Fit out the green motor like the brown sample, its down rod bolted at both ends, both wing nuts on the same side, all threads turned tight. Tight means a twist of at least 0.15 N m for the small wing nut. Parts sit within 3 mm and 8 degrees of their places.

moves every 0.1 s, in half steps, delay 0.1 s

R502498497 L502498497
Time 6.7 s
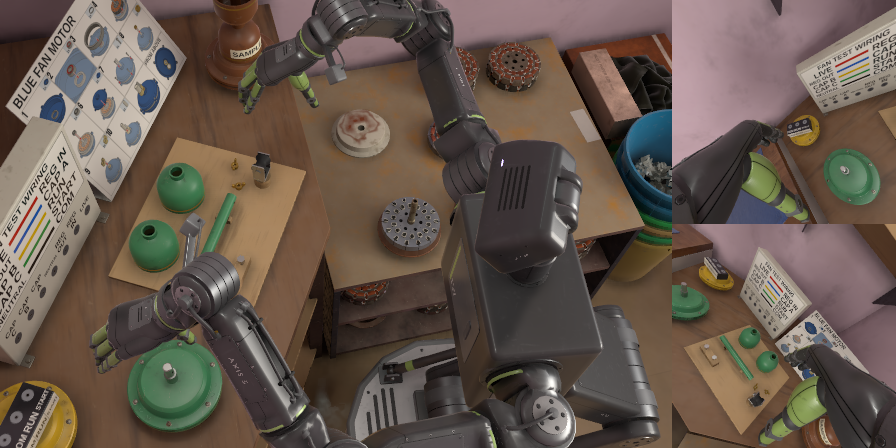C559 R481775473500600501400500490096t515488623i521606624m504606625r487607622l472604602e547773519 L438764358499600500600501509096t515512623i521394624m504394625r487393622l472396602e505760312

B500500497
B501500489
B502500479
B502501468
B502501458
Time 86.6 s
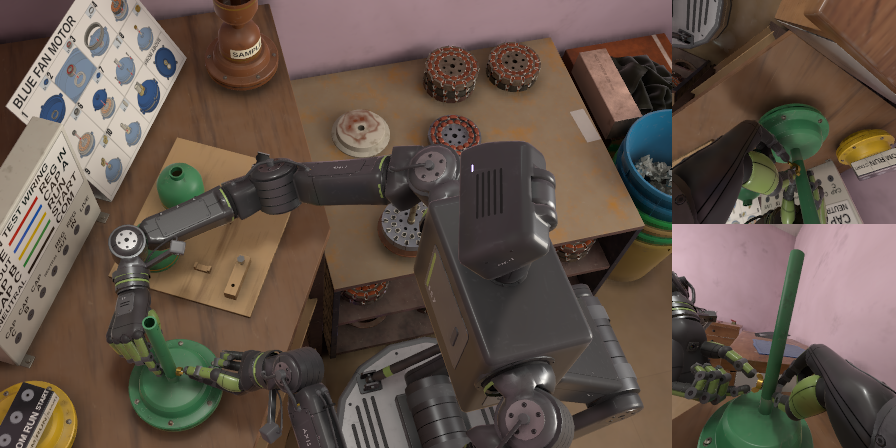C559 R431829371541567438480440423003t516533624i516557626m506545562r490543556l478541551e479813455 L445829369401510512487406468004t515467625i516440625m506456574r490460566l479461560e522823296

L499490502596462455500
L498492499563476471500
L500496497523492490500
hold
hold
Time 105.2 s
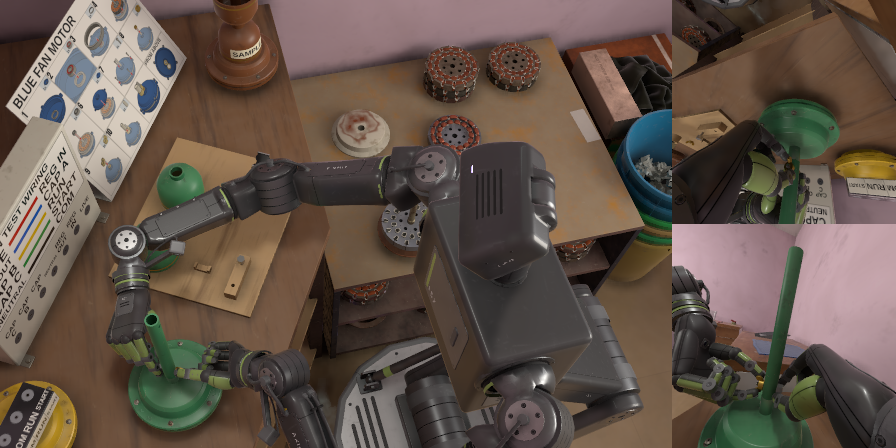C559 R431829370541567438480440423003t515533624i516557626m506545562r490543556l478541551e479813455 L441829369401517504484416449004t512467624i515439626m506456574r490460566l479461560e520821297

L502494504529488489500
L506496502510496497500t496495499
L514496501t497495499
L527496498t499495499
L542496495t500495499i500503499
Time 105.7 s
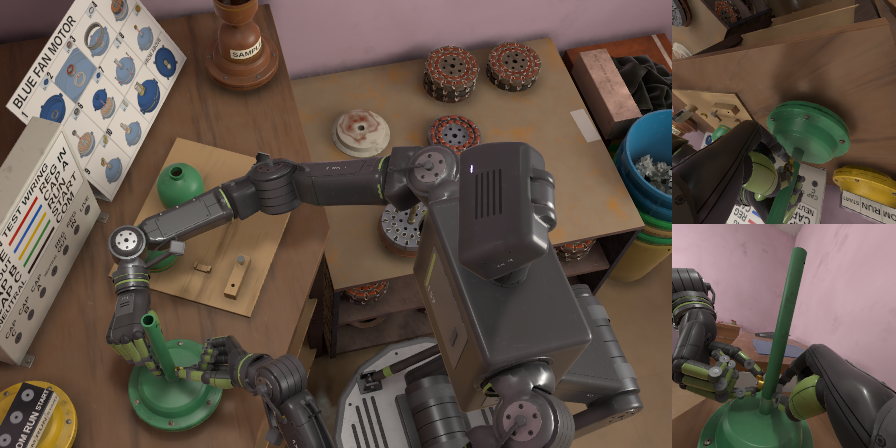C559 R431829370541567438480440423003t516533624i516557626m506545562r490543556l478541551e479813455 L444829369402521501483424437001t510466624i516442625m506456574r490460566l479461560e522823296

L549498492t501496499i499500500
L540498491t504502501i499497501
L526498492t505504501
L514498495t504504501
Li500499500
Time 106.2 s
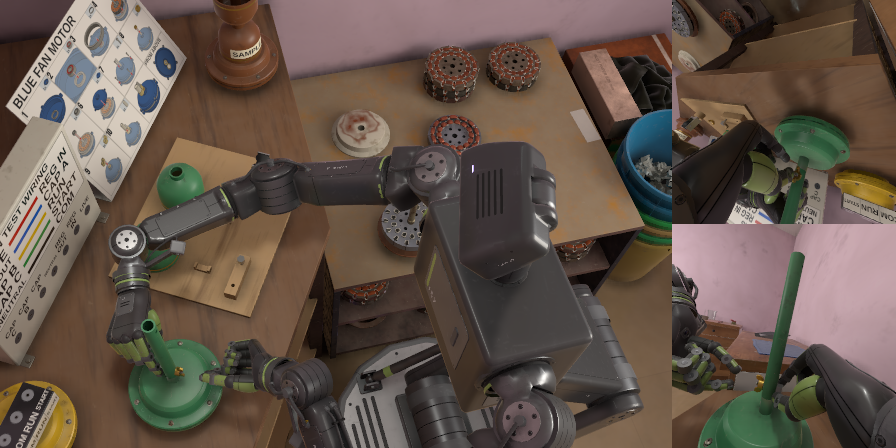C559 R431829371541567438480440423003t516533624i516557626m506545562r490543556l478541551e479813455 L452829368402521501483424437002t514465624i516441626m506456574r490460566l479461560e525825293

L503498500
hold
hold
Rt501506498i501494498 L504486498500502500500e499500502
Rt501500500i500499500 L508470496499504502500
Rt500498500i500502500 L515448494498508506500
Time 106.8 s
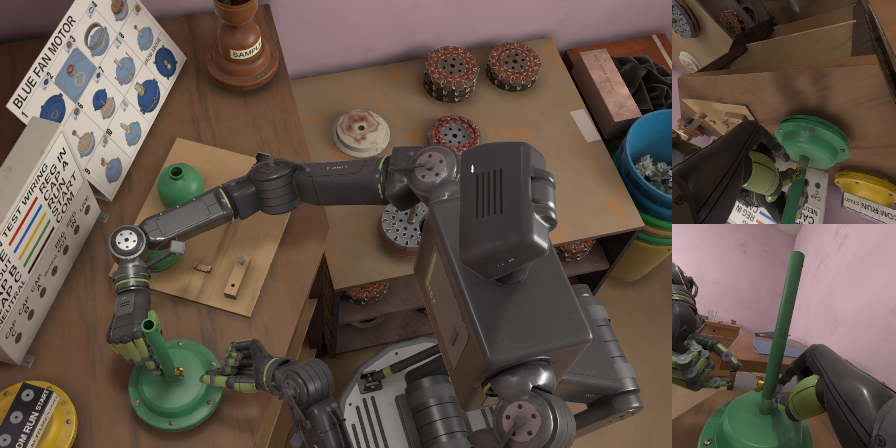C559 R431829370541567438480440423004t516532624i516558626m506545562r490543556l478541551e479813455 L453826367402521503482424438003t515466624i516440626m506456574r490460566l479461560e525824292

Rt500496500i499504500 L519430489497512508500
R500498500t500492500i499511499m500500502r500499502l500499502 L523412487497514508500
R499496502m500497504r501497503l501497503 L527400485495514509500
R493490502t499498500i499506500m500500506r500499505l501498505 L528394486494514511500
R487484507m500500506r500499503 L527394485495516509500
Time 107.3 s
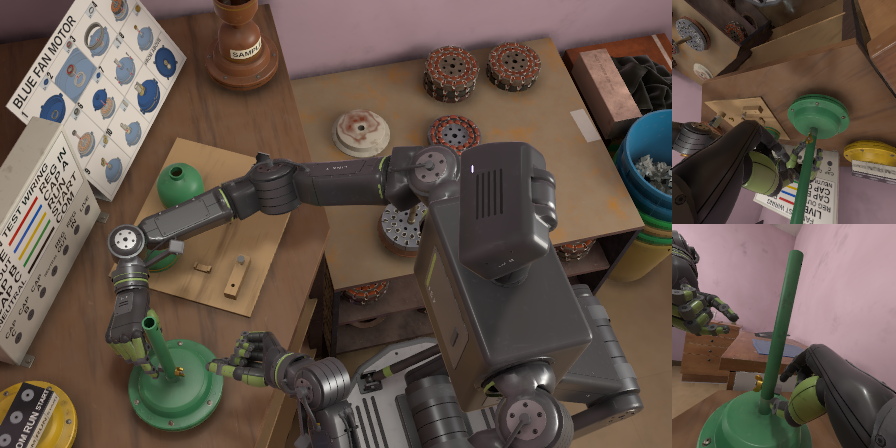C559 R430828371541567438480440423016t516525624i515568625m506543566r490541559l479539554e478812455 L459802365402513514481420444003t515466624i516440626m506456574r490460566l479461560e522811286

R481474515i500499500m500500506r500500502 L527394485495516509500e489444484
R476460522m500500505r500500502l500500502 L525396487495516509500
R472444529m500499503r500500502 L524406488495514509500
R472436536502500501500m500500502r500500502l500500502 L520420490497512508500
R479438547508502506500r500500502 L515442494498508506500
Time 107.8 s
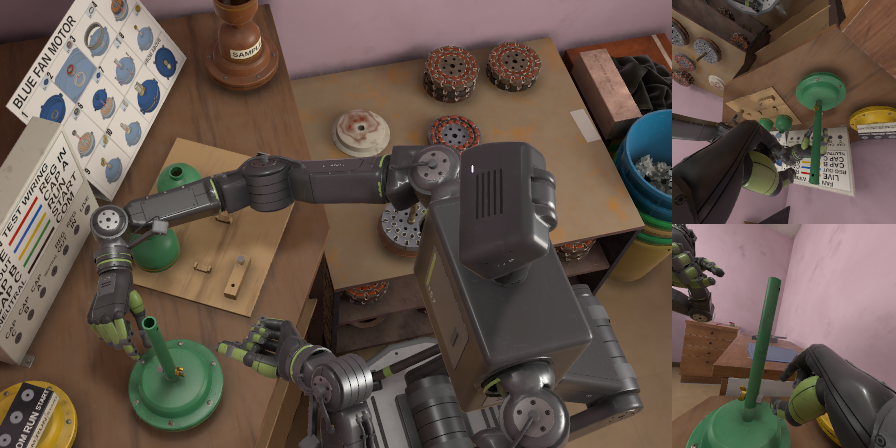C559 R423816378541567438480440422014t515526624i515568625m506543573r490541563l478539558e475803452 L466776362404506528480416450003t515466624i516440626m506456574r490460566l479461560e520795282

R489442560517502513500m500501501r500500502l501500502 L509464495499504504500
R500454578530504520500r500500502 L507482498
R510462591539504528500e515452585
R517472602547506534500r500499501e525450595
R522478608551508535500e535450595
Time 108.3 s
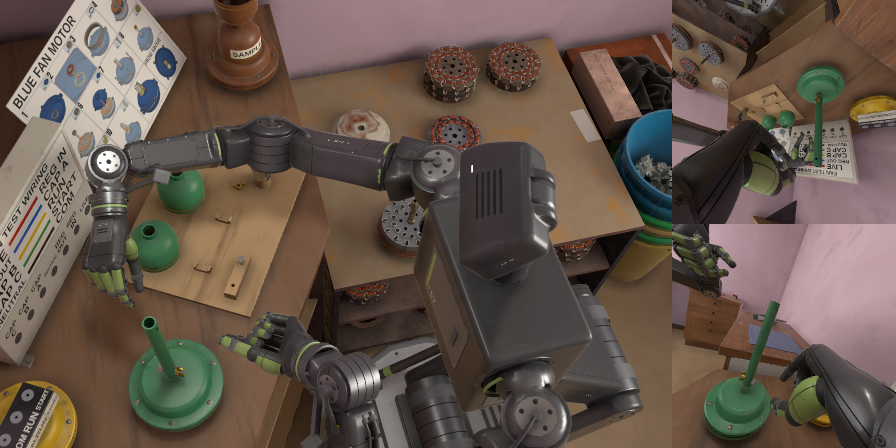C559 R422806401521590461487463408015t515526624i515568625m506544574r490541566l479539560e478791472 L467771361405505530481415451003t515466624i516440626m506456574r490460566l479461560e520792282

R525484605551510535500
R523488601549514535500 L501498498
R522496596544522534500
R521502590538532532500
R520510582534540531500
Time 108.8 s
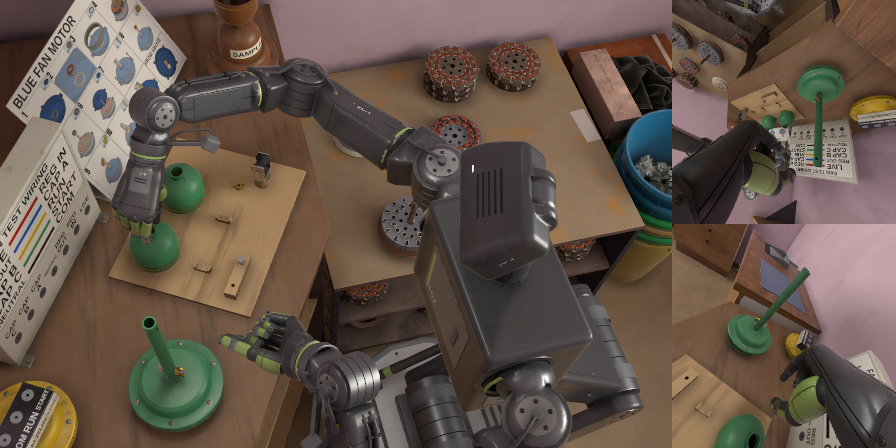C559 R426806431486599503474500403015t515526624i515568625m506544574r490540566l479539560e493783495 L467771361405504530481415451003t515466624i516440626m506456574r490460566l479461560e520793282

R518514578528544532500
R518518575525546532500
R516520573525548532500
R515522575525550532500
R514520574524548531500
